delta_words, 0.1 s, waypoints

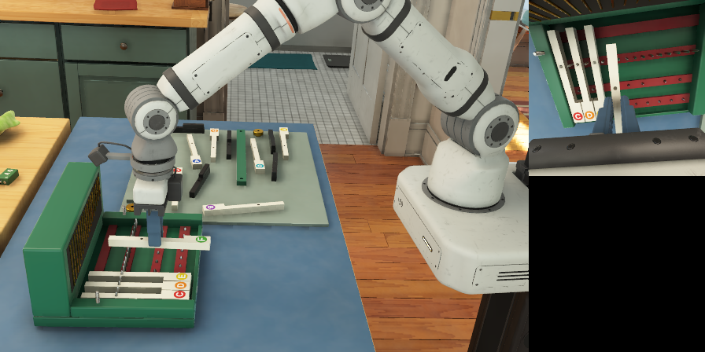R -153 593 884, 0 100 0, -1 0 100, 11. Camera 1571, 2 47 88, 100 -5 0

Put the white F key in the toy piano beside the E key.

R left 28 down 22 near 18 ccw 2 close 11
